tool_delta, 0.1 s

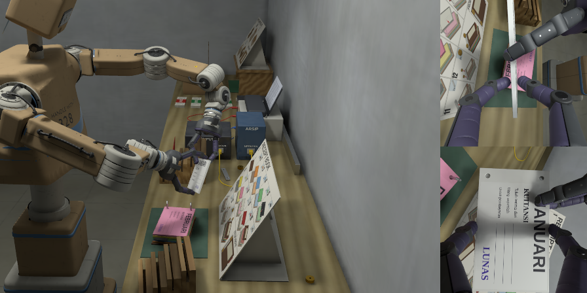R -56 667 1416, 70 50 51, 31 -86 41, 99, tips 0 -59 146, 0 57 148. L -48 648 1474, -22 77 -60, -93 -34 -10, 9, tips 0 14 145, 0 -12 145. Base. Camera 859, 1 37 93, 100 -2 0

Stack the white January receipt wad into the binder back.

R500500500500500500485t500514501i500481501 L500500500500500500509t500504501i500495501 B500500500
